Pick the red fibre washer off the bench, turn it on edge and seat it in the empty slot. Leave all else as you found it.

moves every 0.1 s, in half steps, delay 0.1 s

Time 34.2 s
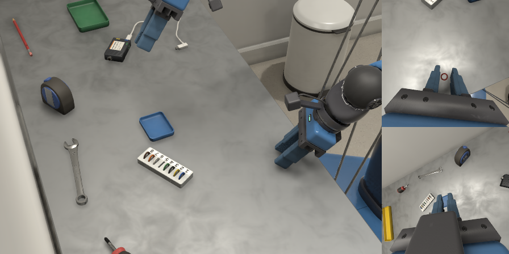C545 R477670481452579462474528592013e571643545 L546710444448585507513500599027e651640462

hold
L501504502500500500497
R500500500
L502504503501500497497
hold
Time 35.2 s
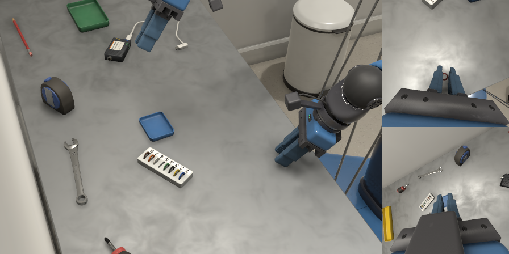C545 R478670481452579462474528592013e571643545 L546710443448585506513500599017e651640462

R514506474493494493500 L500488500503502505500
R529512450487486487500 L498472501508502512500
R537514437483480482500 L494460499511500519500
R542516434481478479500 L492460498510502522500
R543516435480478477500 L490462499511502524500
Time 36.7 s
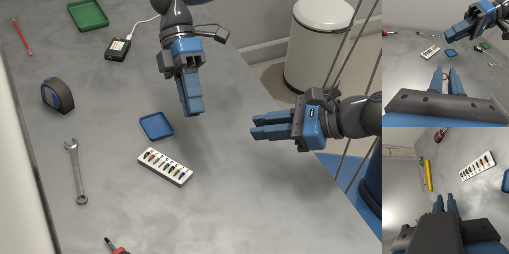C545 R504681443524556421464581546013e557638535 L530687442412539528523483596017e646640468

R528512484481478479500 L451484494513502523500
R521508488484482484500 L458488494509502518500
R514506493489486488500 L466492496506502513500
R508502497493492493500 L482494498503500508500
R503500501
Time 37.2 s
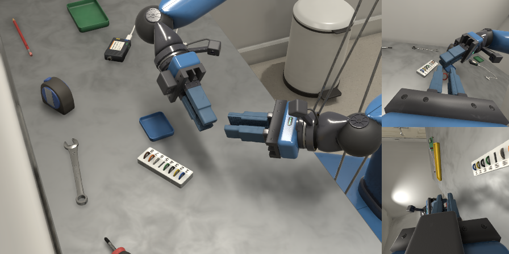C545 R510684440545538420472592528013e546631528 L518684440408521532528479594017e637643461

hold
hold
hold
hold
R508502497503500501500
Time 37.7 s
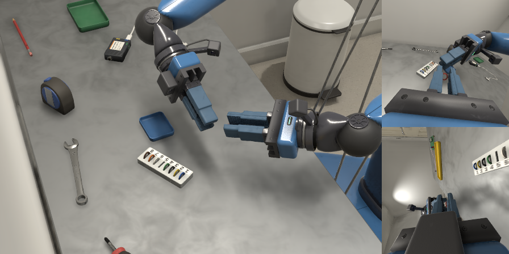C545 R510684440546538419473592527013e545631528 L518683440407521531527480594017e636643461

R518504495
R521506496
R518506498
R513504498
R509502499
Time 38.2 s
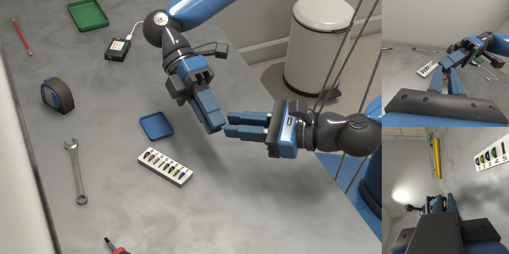C545 R515685439546539420472592528013e548632528 L518683440407521531527480594017e636643461

hold
hold
R500500500500500500496
hold
R500500500500500500496
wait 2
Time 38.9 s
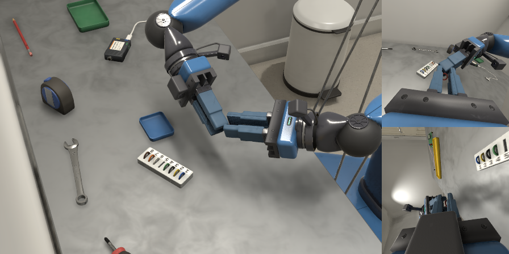C545 R515686439546539420472592529009e549633529 L518683440407521531527480594017e636643461

R500500500500500500497
hold
hold
hold
R502500499500500500497
hold
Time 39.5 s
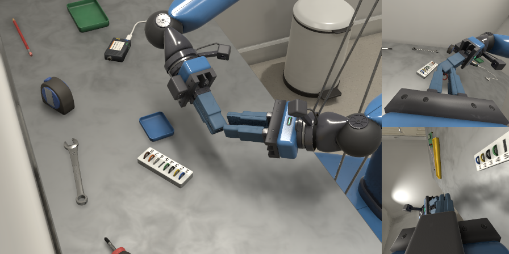C545 R515686439546539420472592528002e549633529 L518683440407521531527480594017e636643461

hold
R501498502500500500504
hold
hold
R500500500
hold
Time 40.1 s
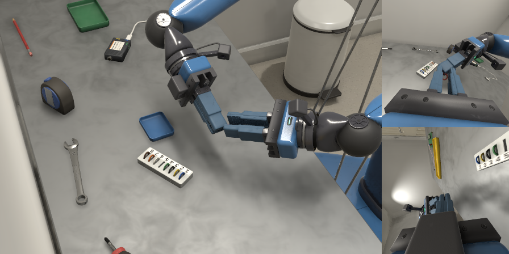C545 R515686439545539420472592529001e549633529 L518683440407521531527480594017e636643461

hold
hold
L500500500500500500514
hold
hold
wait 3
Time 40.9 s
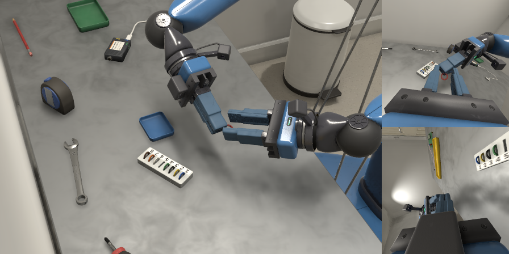C545 R515686439546539420472592529001e549633529 L518683440407521531527480594031e636643461

R496498501503500505500 L509502499499500498500
R487496502507502514500 L524508493498500494500
R478494500511502524500 L532510491494500487500
R471496500514502532500 L529506490490498478500
R467500498515504533500 L524504489487498473500
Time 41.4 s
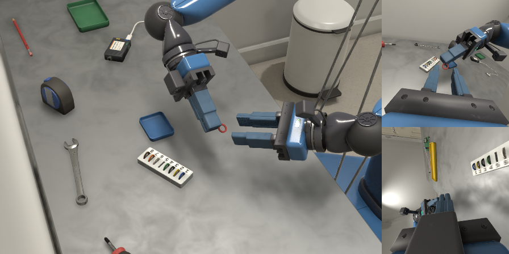C545 R511685439539550422461585535001e551634530 L523685438409529530526481595031e638643463

R463502495517504532500 L520504487487498473500
R458504494518502534500 L522504486487498473500
R456508495516502535500 L521504484486498471500
R456510495516504535500 L519502482486498471500
R456512495518504534500 L521500481487498473500
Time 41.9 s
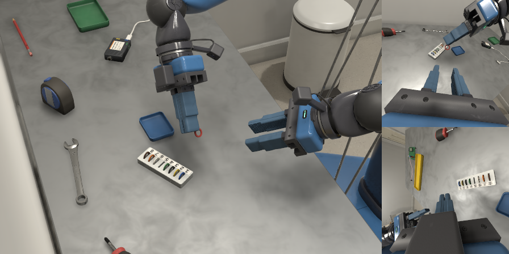C545 R500687438517570431437562547001e552634528 L529686434420555523519487597031e642642466

R460514493517504532500 L522498478487496473500
R462520494515504533500 L521498477486496471500
R465522494516502535500 L519498475487498470500
R468522495516502535500 L518498473488498472500
R472526494518504534500 L518496476488498474500
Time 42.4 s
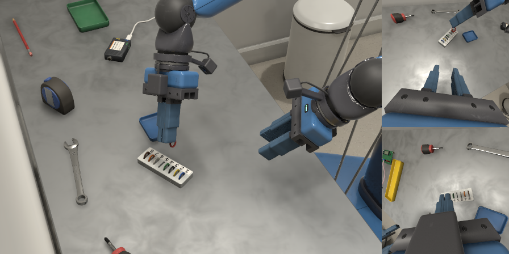C545 R490692436490581443423531557001e553633524 L535686428438577513514495599031e640642464

R482530495518504534500 L516496480489498481500
R491528497514504532500 L510498486494500487500
R497526499511502524500
R500516500507502514500
hold
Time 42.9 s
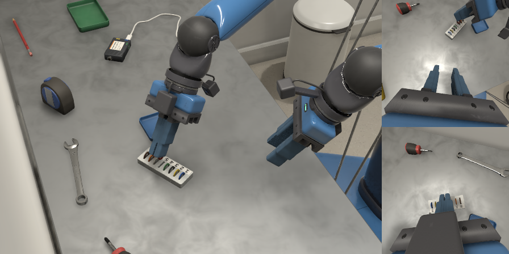C545 R486699435466582454421501561001e556633521 L538685424448585507513500599031e636643461

R499502503501500502500
R498500501
hold
R500504500499500498500
R501512502497498495500
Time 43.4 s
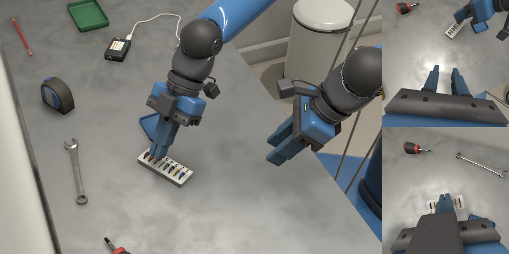C545 R486700435465582455421500561001e557633521 L538685424448585507513500599031e636643461

R501514502
R498512501
R500510500
R500506500
R502506499499500498500
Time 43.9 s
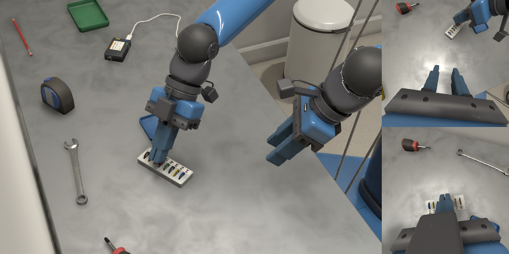C545 R485703435467582453420502560001e555632521 L538685424448585507513500599031e636643461

R501508502
R501510502500500500500
hold
L499500498
hold
hold
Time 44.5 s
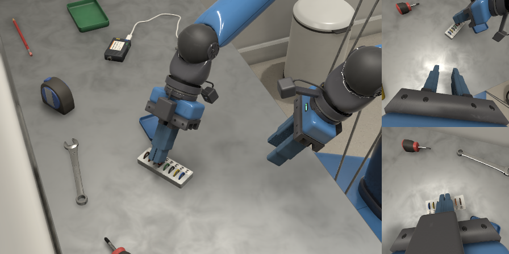C545 R485703435467581453420503560001e555632520 L538685424448585507513500599031e636643461

R503504501
R503498501
R503496501
R502496499
hold
hold
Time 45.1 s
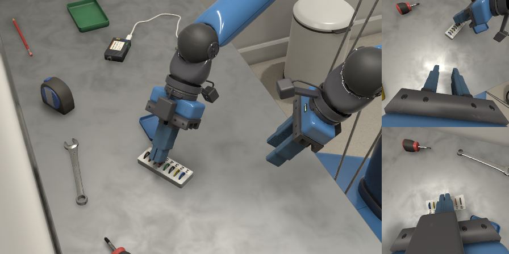C545 R486703435467582453420503560001e556633521 L538685424448585507513500599031e636643461

hold
hold
R500502500
hold
R500504500
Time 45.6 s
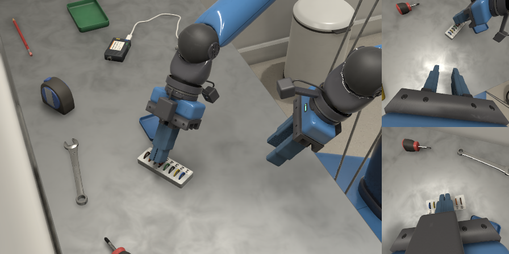C545 R486703435467582453420503560001e556633521 L538685424448585507513500599031e636643461

R500504500
R500504500
R500504500
R500504500
hold
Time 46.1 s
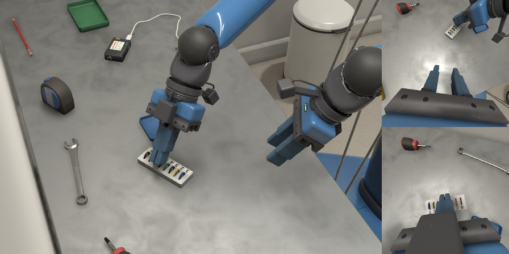C545 R486704435467582453420503560001e555632520 L538685424448585507513500599031e636643461

hold
hold
R501498502500500500510
R500500500500500500505
R500498500
R500490500
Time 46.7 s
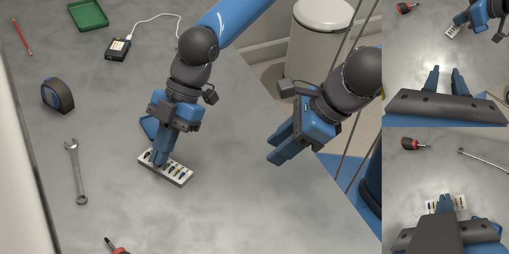C545 R486704435467582453420503560001e555632520 L538685424448585507513500599031e636643461

R501480502500500500497
R502466503500500500504
R504454507
R510442515
R517436525500500500534
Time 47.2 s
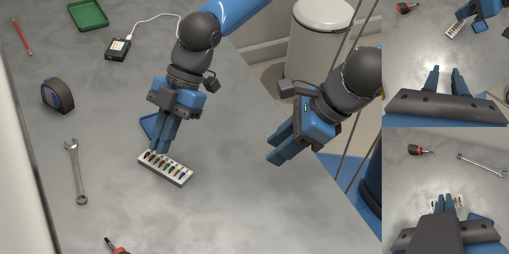C545 R487695436467582453420503560006e557634523 L538685424448585507513500599031e636643461

R520438530
R520448527
R515462519
R508478512
R503490505
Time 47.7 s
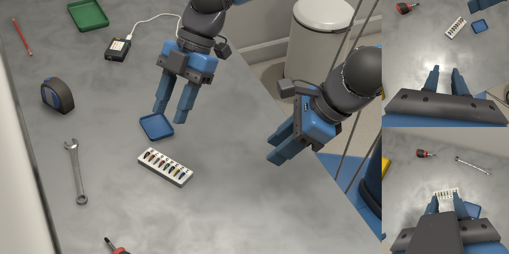C545 R491681443467582453420503560040e563638530 L538685424448585507513500599031e636643461

hold
hold
hold
hold
hold
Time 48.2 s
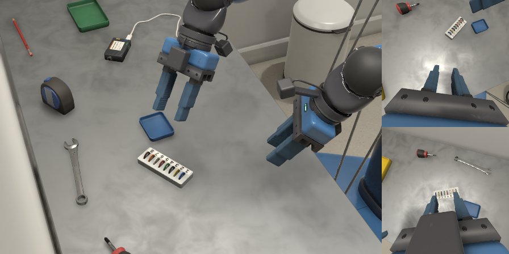C545 R492681443467582453420503560040e564639531 L538685424448585507513500599031e636643461

hold
hold
hold
hold
hold
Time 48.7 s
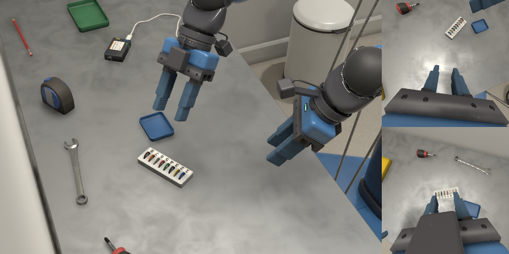C545 R492681443467582453420503560040e564639531 L538685424448585507513500599031e636643461

done
